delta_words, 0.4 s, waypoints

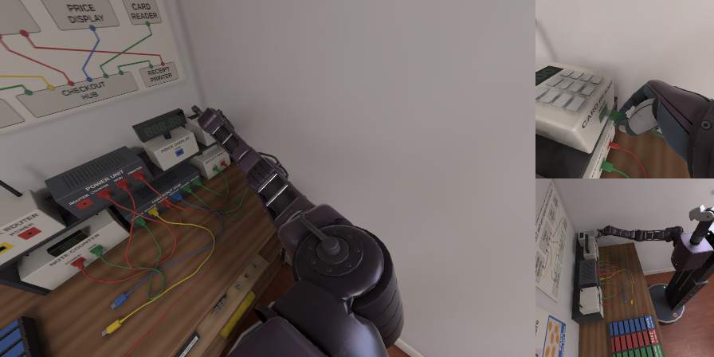R -201 404 667, -45 81 38, 66 1 75, 5, tips 13 27 104, 13 51 105, 5 38 53, -8 36 47, -18 35 43. Base. Head -52 45. Camera 623, 0 71 71, 100 0 0

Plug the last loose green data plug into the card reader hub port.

R left 6 away 4 tipaway 0 close 5t502512496i502489496m500499501r500500499l500500500 B500500500 E501500
